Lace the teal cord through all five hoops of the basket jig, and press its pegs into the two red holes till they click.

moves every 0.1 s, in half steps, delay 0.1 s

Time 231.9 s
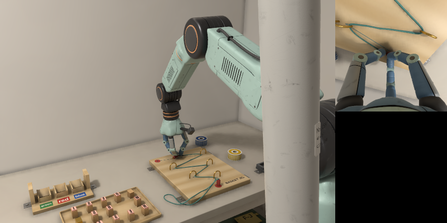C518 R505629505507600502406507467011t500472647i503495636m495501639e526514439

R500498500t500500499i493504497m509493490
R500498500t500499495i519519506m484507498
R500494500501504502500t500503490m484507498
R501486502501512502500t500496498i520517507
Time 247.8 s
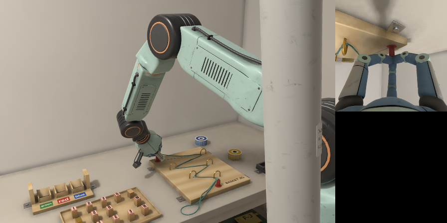C518 R489628501533574559443466575000t500496632i509507632m496506633e504512424

R497496497
R500494497
hold
R500500500t500505497i496497497m506493494
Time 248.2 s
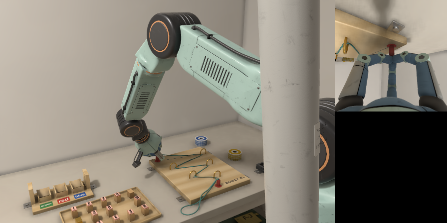C518 R489627501533574558442467575000t500496633i509506632m496506634e504511424

Rt500503498i498498498m505494496
hold
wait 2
R500500500t500501498i499499498m503495496
Rt500492500i506503500m493500498
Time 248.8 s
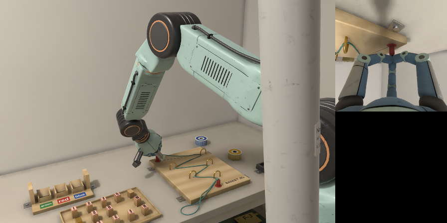C518 R489627501533574558442467575000t500495633i509506632m496506634e504511424

Rt500482501i513507501m484506499
Rt500483500i514508501m481509499
R500498500t500484500i511506501
hold
